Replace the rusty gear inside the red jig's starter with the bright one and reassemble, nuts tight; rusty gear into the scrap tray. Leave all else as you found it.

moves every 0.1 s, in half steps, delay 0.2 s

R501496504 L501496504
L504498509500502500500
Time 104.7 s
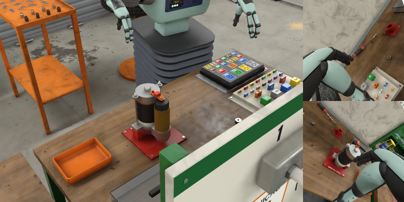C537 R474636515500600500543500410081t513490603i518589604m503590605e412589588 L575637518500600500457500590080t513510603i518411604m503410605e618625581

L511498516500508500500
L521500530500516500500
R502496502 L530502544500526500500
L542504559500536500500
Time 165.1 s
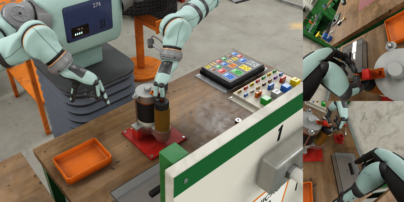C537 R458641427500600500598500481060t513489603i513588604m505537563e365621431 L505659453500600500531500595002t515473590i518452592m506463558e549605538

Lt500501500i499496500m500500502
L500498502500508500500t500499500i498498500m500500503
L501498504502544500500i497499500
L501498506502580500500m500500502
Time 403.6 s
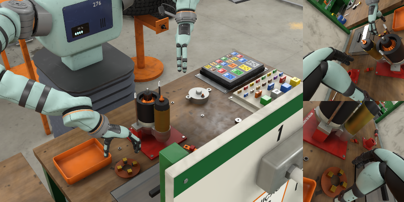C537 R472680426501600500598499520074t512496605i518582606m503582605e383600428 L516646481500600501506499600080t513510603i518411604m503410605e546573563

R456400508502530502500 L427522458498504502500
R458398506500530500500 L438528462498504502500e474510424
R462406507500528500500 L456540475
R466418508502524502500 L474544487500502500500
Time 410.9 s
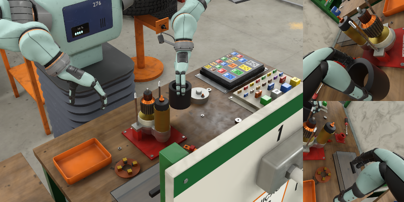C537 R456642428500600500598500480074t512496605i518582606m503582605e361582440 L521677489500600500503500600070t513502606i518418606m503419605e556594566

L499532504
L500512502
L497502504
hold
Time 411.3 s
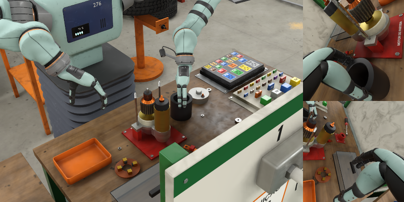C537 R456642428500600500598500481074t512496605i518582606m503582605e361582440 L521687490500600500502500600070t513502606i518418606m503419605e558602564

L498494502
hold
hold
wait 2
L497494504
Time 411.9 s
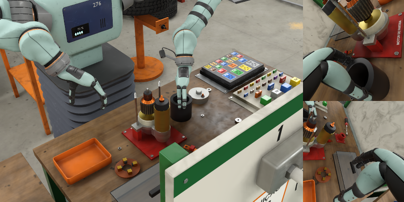C537 R456643428500600500598500481074t512496605i518582606m503582605e361582440 L521687490500600500502500600070t513502606i518418606m503419605e557602564

hold
hold
L498494502
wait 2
L498498502t501482501i499510501m500507500
Lt499500500i500501500m500501500
Lt500501500i500499500m500499500
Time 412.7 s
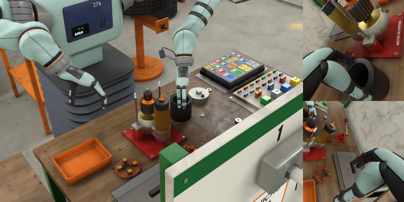C537 R456642428500600500598500481074t512496605i518582606m503582605e361582440 L521687490500600500502500600070t513502606i518418606m503419605e558602563

Lt500501500i500499500m500498500
Lt500501500i500499500m500498500
Lt500501500m500497500
Lt501501500
Lt501501500
hold
Li500501500
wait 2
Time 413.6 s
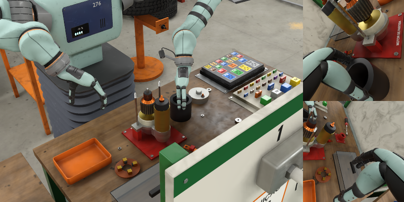C537 R456642428500600500598500481074t512496605i518582606m503582605e361582440 L521687490500600500502500600078t513506605i518416606m503414605e558602563

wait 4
L500496502
L500492502
L500482502
L498468502
L492454499t500501500i500498500m500496500
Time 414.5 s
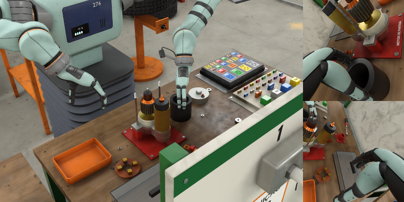C537 R456642428500600500598500481074t512496605i518582606m503582605e361582440 L521686490500600500502500600078t513506605i518416606m503414605e557601564

L487438493500502500500t500503499i500497499
L478422486t500496500i499504500m500505500
L470412476500502500500m500509500
L463408471500504498500t499494500i500505500m500510500e470428476
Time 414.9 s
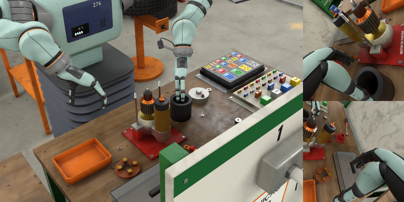C537 R456642428500600500598500481074t512496605i518582606m503582605e361582440 L518673488500600500503500600080t513507604i518415605m503412605e555591564

L459410468500504500500t499496500i500504500m500505500e464428473
L452420462500504500500t500497500i500502500m501500500
L443438457500506500500t500486501i500509501m500504500
L438464452500506500500t500498500i500501500m500501500
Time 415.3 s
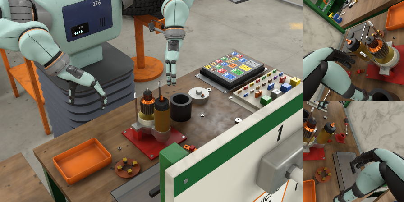C537 R455642428500600500598500480074t512496605i518582606m503582605e362582440 L509654480500600500506500600066t513500605i518421606m503421605e548577558

L436494449498506500500t500490500i500506500m500505499
L445522457t500505499i500497499m500499500
L461540470500504502500m500499500
L479544484
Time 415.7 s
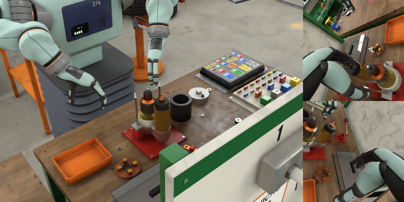C537 R455643428500600500598500480074t512496605i518582606m503582605e362582440 L496652469501600500509500600054t513493605i518426606m503424605e541574543

L493536497
L499522504498500500500
L501508506t500501500
L499500504
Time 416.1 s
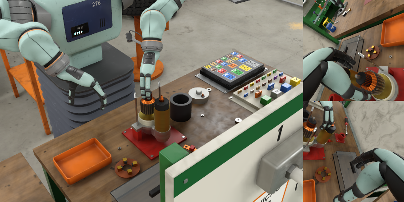C537 R456642428500600500598500481074t512496605i518582606m503582605e362582440 L493661467500600500511500599063t513498604i518423605m503423605e541580537

hold
hold
L500504502
L499512504
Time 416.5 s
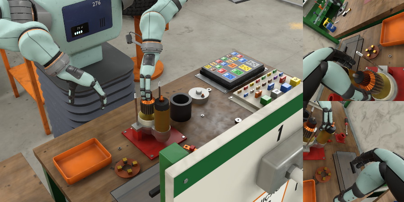C537 R455642428500600500598500481074t512496605i518582606m503582605e361582440 L493661467500600500511500599063t513499604i518423605m503423605e541581537

L499522504
L499530504
L500532502
L500528502e502524488
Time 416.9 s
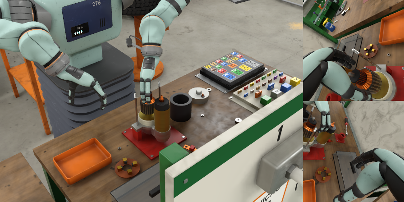C537 R455642428500600500598500481074t512496605i518582606m503582605e361582440 L493666467500600500511500599063t513499604i518423605m503423605e542585535

L499518504e503514494
L499508504e501508496
hold
hold
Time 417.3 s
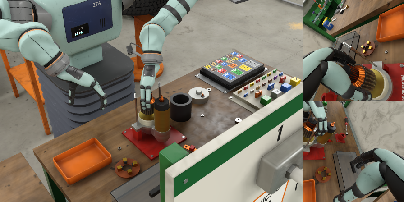C537 R455642428500600500598500481074t512496605i518582606m503582605e361582440 L493671467500600500511500599063t513499604i518423605m503423605e542588534

hold
L502498502t500494500i500506500m500505500
hold
Li500506500m500505500
Lt500495500i500506500m500505500
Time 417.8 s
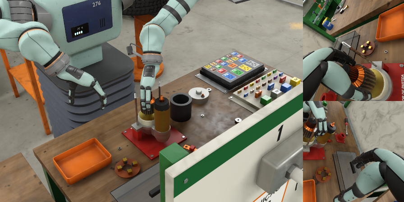C537 R455642428500600500598500481074t512496605i518582606m503582605e361582440 L493671467500600500511500599056t513495604i518427605m503426605e542589534

Lt500495500i500505500m500505500
Lt500495500i500505500m500505500
Lt500495500i500499500m500505500
Lt500501500i500499500m500505500
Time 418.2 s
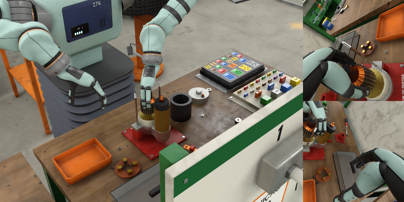C537 R455642428500600500598500481074t512496605i518582606m503582605e361582440 L493671467500600500511500599046t513491604i518432605m503432605e542589534

Lt500493500i500505500m500502500
Lt501479496i500514498m500506498
Lt503466491i499522495m500510497
Lt503465490i499523495m500512497
Lt503465489i499524494m501514497
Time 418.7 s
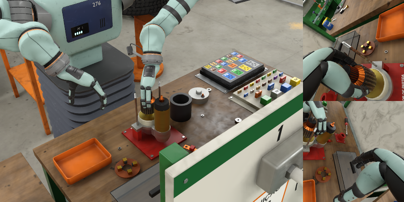C537 R455642428500600500598500481074t512496605i518582606m503582605e361582440 L493671467500600500511500599043t513489604i518433605m503432605e542589534

hold
hold
hold
hold
L499492504
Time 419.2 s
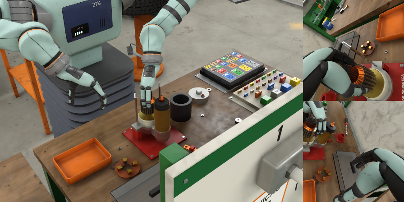C537 R455642428500600500598500481074t512496605i518582606m503582605e361582440 L493671467500600500511500599042t513488605i518433605m503433605e542589534

L499486504
L500468502
L500448502
L497428504
L499418506
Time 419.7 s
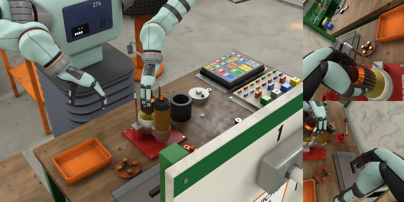C537 R456643428500600500598500481074t512496605i518582606m503582605e361582440 L493667467500600500511500599042t513488605i518433605m503433606e541584535

L499416504
L500416502
L500416502e482452529
L502418502e484458530
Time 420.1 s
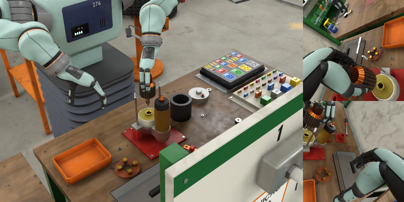C537 R455642428500600500598500481074t512496605i518582606m503582605e361582440 L493651467500600500511500599042t513488605i518433605m503433606e538572542

L509424498e491472527
L520434492500498500500e498486520
L545454480500494500500e508502512
L565472468498490500500e514516501
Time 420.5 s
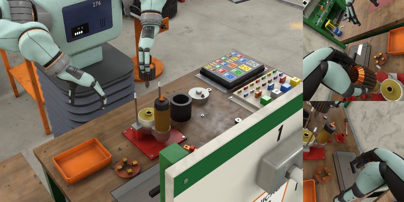C537 R455643428500600500598500481074t512496605i518582606m503582605e361582440 L494636466500600500511500599042t513488605i518433605m503433606e536566548

L583490459498488500500e518528491
L593500452500488500500e517534483
L593512452500488500500e515538476
L588524454498488498500e513542472
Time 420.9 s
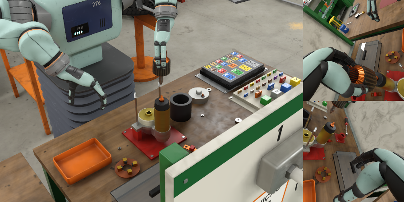C537 R456643428500600500598500480074t512496605i518582606m503582605e361582440 L510632458500600500503500600042t513488605i518434605m503433606e540571547

L581538458498490498500e512546468
L575552461498490500500t501465488m500514496e511552463
L572564463498490500500e509558463
L572570465498490498500
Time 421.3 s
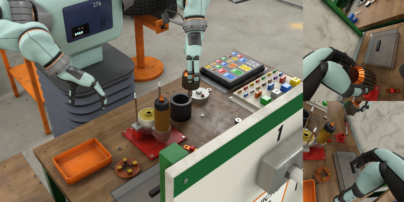C537 R456642428500600500598500480074t512496605i518582606m503582605e361582440 L529639447500600501495499600042t513488605i518434605m503433606e543581540

L570570464498490498500
L564570465498492498500
L552570473498494498500
L538564483498494500500
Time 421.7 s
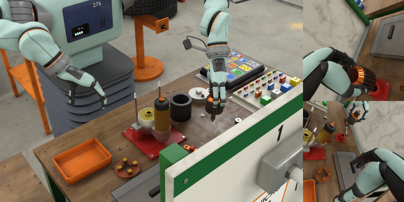C537 R456643428500600500598500480074t512496605i518582606m503582605e361582440 L544656438500600501488499599042t511488604i518434605m503433606e544595532

L520546492
L507528497
L500510502t504465489
L495498503
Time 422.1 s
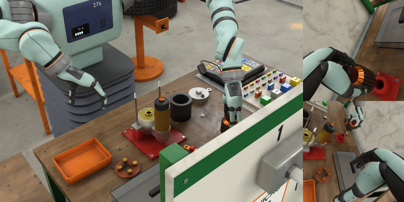C537 R456643428500600500598500480074t512496605i518582606m503582605e361582441 L552669434499600500485500599042t511488604i518434605m503433606e543605528

hold
L497492504
hold
hold
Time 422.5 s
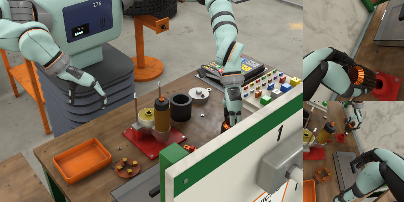C537 R456642428500600500598500481074t512496605i518582606m503582605e361582440 L552671434500600500485500599042t512488604i518434605m503433606e543606528

hold
L497490506
hold
hold
hold
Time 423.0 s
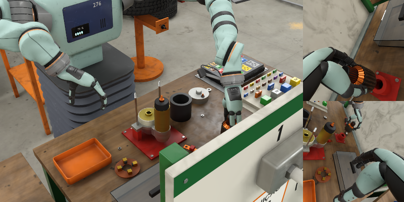C537 R456642428500600500598500481074t512496605i518582606m503582605e361582440 L552670434500600500485500599042t512488604i518434605m503433606e543606528

L499494504
L498498502500500498500
L496504501t505464489
L496508501502498498500
L498516502
L498524502500500498500e490518486
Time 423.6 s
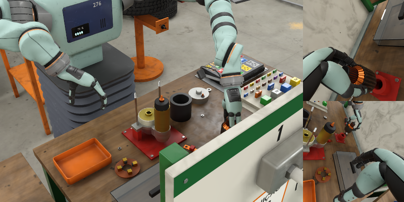C537 R456643428500600500598500481074t512496605i518582606m503582605e361582440 L552672434500600501485499599042t512488604i518434605m503433606e542607527

L500528502e490520486
L499526504500500498500
L497522506
L497514504
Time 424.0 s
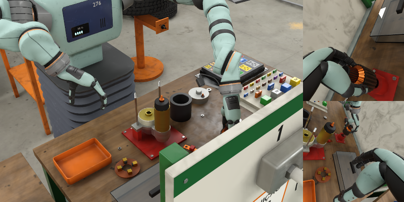C537 R456642428500600500598500481074t512496605i518582606m503582605e361582440 L552679433501600502484499599042t513488605i518434605m503433606e541611525

L497504504
L499498504
hold
Lt502464488
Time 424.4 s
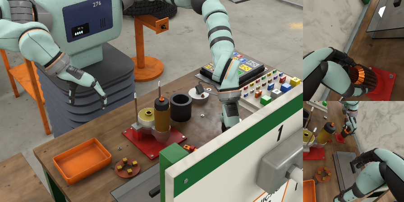C537 R456643428500600500598500481074t512496605i518582606m503582605e361582440 L552683433502600502484498599042t514488605i518434605m503433606e541613525

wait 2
L497498506t500481496i500512498m501507498
Lt501500500i500500501m500501500
Lt500501500i500499500m500499500
Lt501502500i500499500m500499500
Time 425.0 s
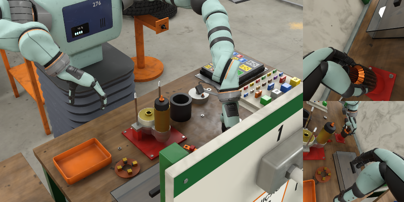C537 R456642428500600500598500481074t512496605i518582606m503582605e361582440 L552684433502600502484499599042t513488604i518433605m503433605e540613524

Lt500502500i500499500m500498500
Lt500502500i500498500m500498500
Lt500508500i500492500m500492500
Lt500510500i500488500m500489500
Lt500508500i500491500m501492500
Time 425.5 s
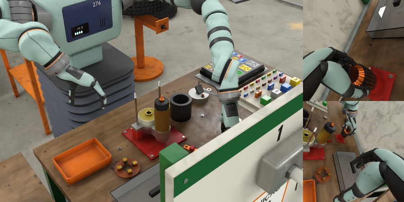C537 R455642428500600500598500481074t512496605i518582606m503582605e361582440 L551684434502600502484498599051t513492605i518429606m503428606e540613524

L500496502t499503500i500498500m501498500
L500494502
L499490504
L499480504
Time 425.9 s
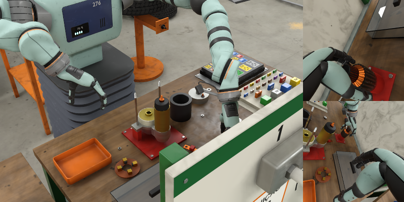C537 R455642428500600500598500481074t512496605i518582606m503582605e361582440 L552684433502600502484498599065t513500605i518421606m504422606e540613524

L499468504
L499454504
L499442504
L495438505
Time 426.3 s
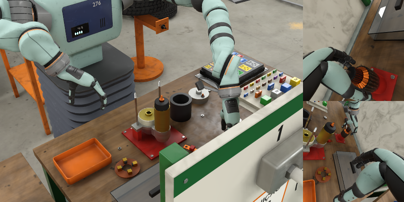C537 R456642428500600500598500481074t512496605i518582606m503582605e361582440 L552678433502600502484499599065t513499605i518422606m504422606e541609525

L488436510500502500500
L474442518e504456513
L454450530500504502500e504446519
Re506496499 L433454542500508502500t500507500i500494500m500493500e505438529
